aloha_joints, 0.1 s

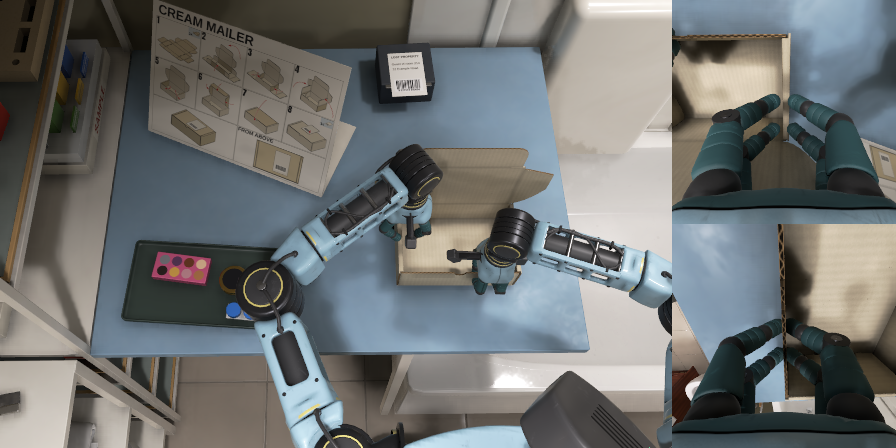R joints 83 21 -88 95 82 -90 72, 455 -27 906, 2 0 -100, 100 3 2, 0, tips 18 -6 130, 19 6 130, -19 7 130, -19 -5 130. L joints 85 32 -77 86 84 -99 -36, 525 139 970, 0 0 -100, -3 100 0, 7, tips 18 11 131, 19 -11 131, -19 -12 131, -19 12 131. Torso joints 674. Base. Camera -14 242 2159, 41 2 -91, 5 -100 0
[1.475, 0.564, -1.347, 1.495, 1.473, -1.735, -0.627, 0.06, 0.018, 0.011, 0.131, 0.019, -0.011, 0.131, -0.019, -0.012, 0.131, -0.019, 0.012, 0.131, 1.454, 0.372, -1.542, 1.655, 1.439, -1.563, 1.256, 0.00, 0.018, -0.006, 0.130, 0.019, 0.006, 0.130, -0.019, 0.007, 0.130, -0.019, -0.005, 0.130, 0.674, 0.000, 0.000, 0.000]

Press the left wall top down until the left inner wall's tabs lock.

[1.476, 0.564, -1.347, 1.494, 1.473, -1.736, -0.628, 0.06, 0.018, 0.012, 0.131, 0.019, -0.011, 0.130, -0.019, -0.013, 0.131, -0.019, 0.012, 0.131, 1.453, 0.374, -1.543, 1.657, 1.437, -1.561, 1.256, 0.00, 0.018, -0.007, 0.130, 0.019, 0.007, 0.130, -0.019, 0.008, 0.130, -0.019, -0.007, 0.130, 0.674, 0.000, 0.000, 0.000]
